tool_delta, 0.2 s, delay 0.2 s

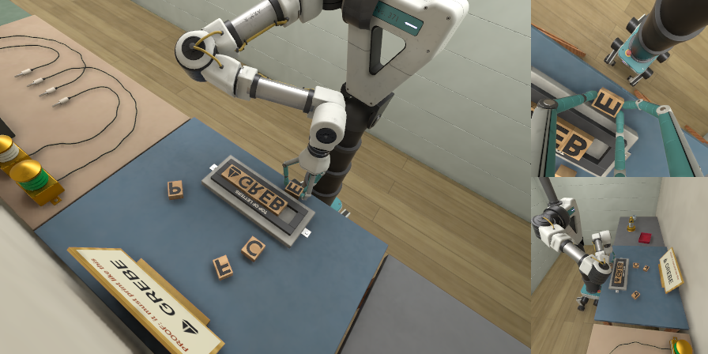R 201 753 484, 0 100 0, 85 0 -52, 39, tips 0 -54 200, 10 7 200, -9 7 199. Base. Camera 779, 9 81 57, 99 -11 0

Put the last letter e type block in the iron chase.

R497500477500500505486t500511500i498493499m503493498
